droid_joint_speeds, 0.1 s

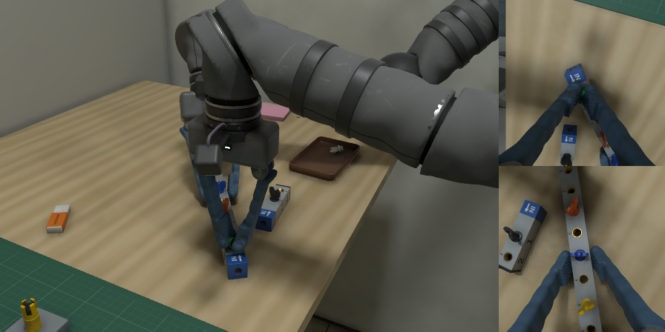R joints 43 -2 11 65 145 144 32, 629 -157 820, -2 50 -86, 100 3 -1, 24. L joints 59 -2 -48 57 86 -128 145, 624 3 843, 0 0 -100, 85 -53 0, 4. Camera 686 507 1207, -14 -88 -46, -99 15 1

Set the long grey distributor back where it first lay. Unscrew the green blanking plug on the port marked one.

[0.00, 0.00, 0.00, 0.00, 0.00, 0.00, 0.00, 1.00, 0.00, 0.00, 0.01, 0.01, 0.01, -0.02, 0.21, 0.78]
